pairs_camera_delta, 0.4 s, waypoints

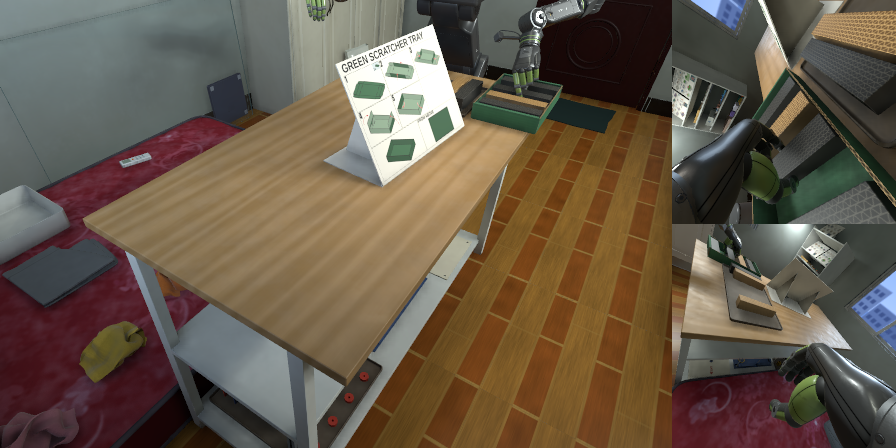R -64 -820 1743, 6 86 50, 27 47 -84, 36, tips 15 21 124, 21 72 125, 4 72 125, -12 73 122, -27 74 109. L 600 -422 1420, 24 87 44, 54 -49 69, 22, tips 15 -22 124, 15 -73 125, 7 -45 63, -10 -42 56, -22 -42 51. Base. Camera 1384, 0 -78 -63

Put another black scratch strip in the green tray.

R: position x=+0 y=+0 z=+0 rotation rx=+0.0 ry=+0.0 rz=+0.0 grip=+1 thumb thumb_x=+0 thumb_y=-1 thumb_z=+0 index index_x=+0 index_y=+0 index_z=+0 middle middle_x=+0 middle_y=+0 middle_z=+0 ring ring_x=+0 ring_y=+1 ring_z=+0 little little_x=+0 little_y=+0 little_z=+0 | L: position x=+1 y=+1 z=+1 grip=+5 thumb thumb_x=+0 thumb_y=+4 thumb_z=+0 index index_x=+0 index_y=-2 index_z=+0 middle middle_x=+0 middle_y=+0 middle_z=+2 ring ring_x=+0 ring_y=+1 ring_z=+1 little little_x=+1 little_y=+1 little_z=+1 | base forward=+0 left=+0 turn_left=+0.0
